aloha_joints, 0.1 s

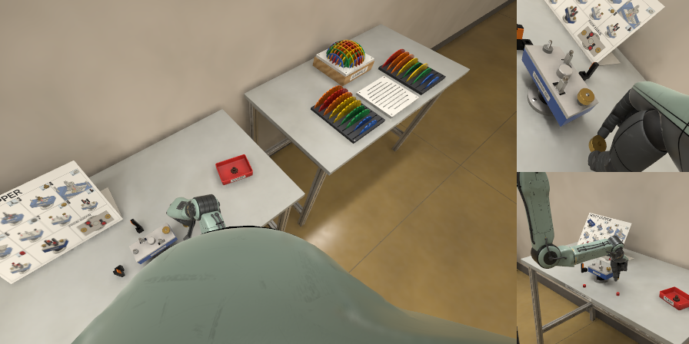R joints -17 -3 95 25 -64 -44, 479 219 74, 0 0 -100, 57 82 0, 10, tips 19 35 148, 21 76 150, 8 52 77, -13 51 68. Torso joints 842. Base. Camera 98 -10 988, 53 -8 -85, -15 -99 0
[-0.298, -0.049, 1.656, 0.432, -1.109, -0.764, 0.09, 0.019, 0.035, 0.148, 0.021, 0.076, 0.150, 0.008, 0.052, 0.077, -0.013, 0.051, 0.068, 0.842, 0.000, 0.000, 0.000]

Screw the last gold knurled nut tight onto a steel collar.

[-0.344, -0.051, 1.802, 0.385, -1.227, -0.655, 0.00, 0.020, 0.042, 0.147, 0.021, 0.070, 0.148, 0.008, 0.053, 0.077, -0.013, 0.051, 0.068, 0.842, 0.000, 0.000, 0.000]
